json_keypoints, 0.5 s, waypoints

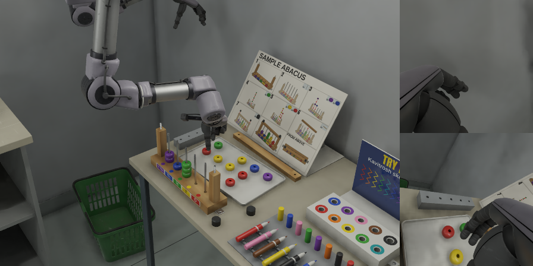R 290 -220 110, 0 0 -100, 46 89 0, 42, tips 14 18 124, 23 75 125, 5 75 125, -11 40 66, -27 38 59. L 426 337 290, 0 0 -100, -100 0 0, 96, tips 15 12 123, 26 -105 124, 5 -106 125, -16 -106 122, -40 -102 103. Base. Camera -230 -1516 1073, 29 78 -55, 93 -35 0
{"right": {"points": [290.1, -220.5, 229.7, 276.0, -248.0, 109.6, 304.7, -192.9, 109.7], "thumb": [14.5, 18.2, 124.5], "index": [23.0, 75.3, 125.3], "middle": [5.0, 75.4, 125.4], "ring": [-11.3, 40.0, 65.6], "little": [-27.0, 37.6, 59.1]}, "left": {"points": [425.4, 337.1, 410.2, 367.5, 337.3, 290.1, 483.5, 337.4, 290.2], "thumb": [15.0, 12.0, 123.1], "index": [25.9, -105.4, 124.4], "middle": [5.0, -106.2, 125.3], "ring": [-16.1, -106.3, 121.7], "little": [-39.7, -102.0, 103.2]}, "base": [0.0, 0.0, 0.000]}

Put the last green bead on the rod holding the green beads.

{"right": {"points": [361.9, -123.5, 164.2, 351.3, -152.9, 44.2, 372.2, -94.4, 44.1], "thumb": [14.6, 18.4, 124.5], "index": [23.3, 74.3, 125.3], "middle": [5.0, 75.0, 125.4], "ring": [-11.5, 39.8, 65.1], "little": [-27.1, 37.7, 59.4]}, "left": {"points": [425.3, 337.5, 410.1, 367.3, 337.5, 290.1, 483.3, 337.5, 290.1]}}
